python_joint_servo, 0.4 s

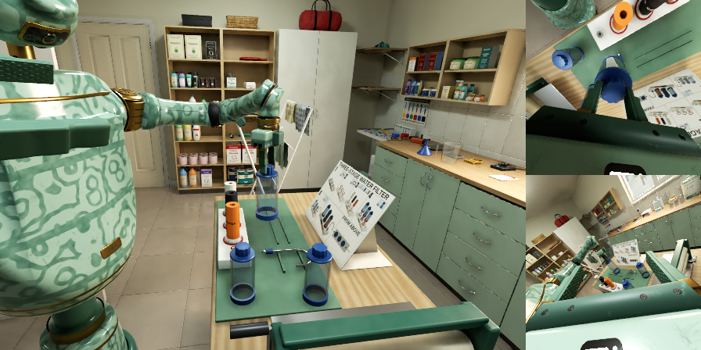R joints 16 61 26 130 -76 68 -18, 358 -246 588, 45 89 -7, 82 -44 -36, 110. L joints 76 61 -61 106 136 -136 74, 431 342 352, 0 3 -100, 34 94 3, 39. Torso joints 467. Base. Camera 578 -452 608, -19 93 -33, 98 21 2
right.servo_j([0.273, 1.064, 0.456, 2.261, -1.320, 1.179, -0.315])
right.gripper.move(0.110)
left.servo_j([1.330, 1.067, -1.070, 1.852, 2.378, -2.375, 1.286])
left.gripper.move(0.039)
torso.move(0.467)
base.move(0.000, 0.000, 0.000)

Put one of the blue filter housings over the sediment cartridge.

right.servo_j([0.273, 1.065, 0.458, 2.262, -1.321, 1.179, -0.313])
left.servo_j([1.490, 1.297, -1.131, 1.868, 2.562, -2.450, 1.428])
left.gripper.move(0.030)
